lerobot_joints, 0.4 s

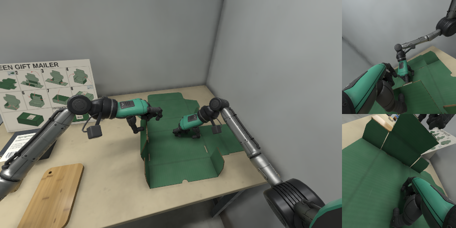R joints 25 24 -14 93 59 -87 -56, 482 -158 0, 1 0 -100, 27 96 0, 31, tips 16 15 108, 16 79 108, 6 44 74, -10 40 66, -22 39 60. L joints 39 34 -36 110 82 -61 -30, 446 -5 151, 8 -39 -92, -24 88 -40, 31, tips 15 -15 108, 16 -79 109, 6 -44 75, -10 -40 66, -21 -39 60. Torso joints 293. Base. Head -10 38. Camera 113 -14 504, 73 -14 -67, -17 -99 1
{"right_j1.pos": 25.4, "right_j2.pos": 23.6, "right_j3.pos": -14.2, "right_j4.pos": 92.7, "right_j5.pos": 59.4, "right_j6.pos": -86.6, "right_j7.pos": -56.0, "right_grip.pos": 33, "right_thumb_x.pos": 15.7, "right_thumb_y.pos": 15.0, "right_thumb_z.pos": 107.8, "right_index_x.pos": 15.6, "right_index_y.pos": 79.1, "right_index_z.pos": 108.5, "right_middle_x.pos": 6.1, "right_middle_y.pos": 43.7, "right_middle_z.pos": 74.0, "right_ring_x.pos": -9.6, "right_ring_y.pos": 40.4, "right_ring_z.pos": 66.0, "right_little_x.pos": -21.7, "right_little_y.pos": 38.6, "right_little_z.pos": 59.7, "left_j1.pos": 38.8, "left_j2.pos": 34.5, "left_j3.pos": -36.4, "left_j4.pos": 110.4, "left_j5.pos": 81.7, "left_j6.pos": -60.9, "left_j7.pos": -30.4, "left_grip.pos": 32, "left_thumb_x.pos": 14.9, "left_thumb_y.pos": -15.4, "left_thumb_z.pos": 107.5, "left_index_x.pos": 15.5, "left_index_y.pos": -79.5, "left_index_z.pos": 109.0, "left_middle_x.pos": 6.1, "left_middle_y.pos": -43.7, "left_middle_z.pos": 74.5, "left_ring_x.pos": -9.7, "left_ring_y.pos": -39.9, "left_ring_z.pos": 66.2, "left_little_x.pos": -21.4, "left_little_y.pos": -39.2, "left_little_z.pos": 59.7, "t1.pos": 292.6, "forward.pos": 0.0, "left.pos": 0.0, "turn_left.pos": 0.0, "pan.pos": -9.9, "tilt.pos": 38.4}

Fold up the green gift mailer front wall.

{"right_j1.pos": 25.3, "right_j2.pos": 23.1, "right_j3.pos": -14.9, "right_j4.pos": 90.1, "right_j5.pos": 59.1, "right_j6.pos": -85.6, "right_j7.pos": -57.5, "right_grip.pos": 40, "right_thumb_x.pos": 13.7, "right_thumb_y.pos": 12.2, "right_thumb_z.pos": 109.9, "right_index_x.pos": 14.5, "right_index_y.pos": 87.3, "right_index_z.pos": 111.8, "right_middle_x.pos": 6.1, "right_middle_y.pos": 43.6, "right_middle_z.pos": 74.0, "right_ring_x.pos": -9.7, "right_ring_y.pos": 40.4, "right_ring_z.pos": 66.1, "right_little_x.pos": -21.5, "right_little_y.pos": 38.6, "right_little_z.pos": 59.7, "left_j1.pos": 40.8, "left_j2.pos": 43.4, "left_j3.pos": -35.3, "left_j4.pos": 121.5, "left_j5.pos": 75.6, "left_j6.pos": -69.2, "left_j7.pos": -11.7, "left_grip.pos": 33, "left_thumb_x.pos": 14.9, "left_thumb_y.pos": -14.4, "left_thumb_z.pos": 108.5, "left_index_x.pos": 15.6, "left_index_y.pos": -80.0, "left_index_z.pos": 109.8, "left_middle_x.pos": 6.1, "left_middle_y.pos": -43.6, "left_middle_z.pos": 74.5, "left_ring_x.pos": -9.7, "left_ring_y.pos": -39.9, "left_ring_z.pos": 66.3, "left_little_x.pos": -21.3, "left_little_y.pos": -39.3, "left_little_z.pos": 59.8, "t1.pos": 291.8, "forward.pos": 0.0, "left.pos": -0.1, "turn_left.pos": 0.0, "pan.pos": -10.0, "tilt.pos": 38.3}
